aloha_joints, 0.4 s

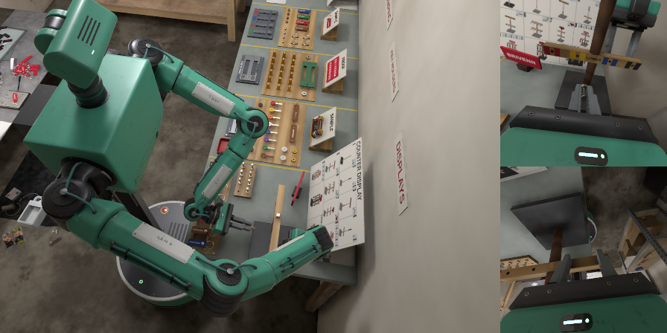R joints 83 19 -118 66 118 -81 -141, 590 -150 146, -49 0 -87, 1 -100 0, 50. L joints 64 -2 -130 101 -3 -106 -51, 461 -63 122, 94 0 -35, -1 -100 0, 9. Torso joints 829. Base. Camera 538 -515 1299, -8 51 -85, 99 17 1
[1.114, -0.043, -2.272, 1.761, -0.055, -1.855, -0.889, 0.09, 1.455, 0.335, -2.064, 1.145, 2.054, -1.422, -2.465, 0.46, 0.829, 0.000, 0.000, 0.000]

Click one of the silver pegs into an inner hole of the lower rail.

[0.991, -0.122, -2.237, 1.537, -0.349, -1.934, -1.002, 0.00, 1.452, 0.334, -2.065, 1.142, 2.054, -1.421, -2.467, 0.46, 0.831, 0.000, 0.000, 0.000]
